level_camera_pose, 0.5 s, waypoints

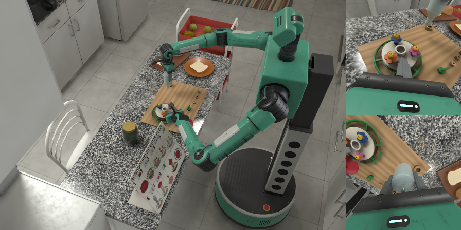R -56 1479 1632, -1 100 1, -48 -1 88, 53. L -46 1585 1408, -36 55 76, 90 0 43, 0. Base. Camera 1647, -1 75 66, 100 1 0
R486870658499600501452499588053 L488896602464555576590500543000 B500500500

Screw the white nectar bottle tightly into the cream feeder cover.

R483867638500600501409500542044 L489900601465558574590500543000
